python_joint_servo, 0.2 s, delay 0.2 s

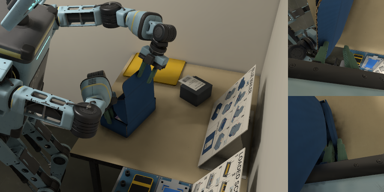R joints 95 14 -102 110 -119 90 -49, 388 -25 61, 22 -13 -97, -52 -85 -1, 9. L joints 113 7 -87 52 114 -102 110, 537 29 264, -36 -18 -91, 84 -50 -23, 38. Torso joints 464. Base. Camera 628 -1142 1131, -6 77 -64, 100 8 0
right.servo_j([1.666, 0.236, -1.774, 1.917, -2.079, 1.576, -0.851])
right.gripper.move(0.009)
left.servo_j([1.968, 0.120, -1.515, 0.901, 1.989, -1.783, 1.923])
left.gripper.move(0.038)
torso.move(0.464)
base.move(0.000, 0.000, 0.000)

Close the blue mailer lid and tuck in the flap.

right.servo_j([1.653, 0.238, -1.784, 1.902, -2.086, 1.565, -0.846])
right.gripper.move(0.000)
left.servo_j([1.928, 0.260, -1.542, 1.154, 1.998, -1.697, 2.015])
left.gripper.move(0.039)
torso.move(0.463)
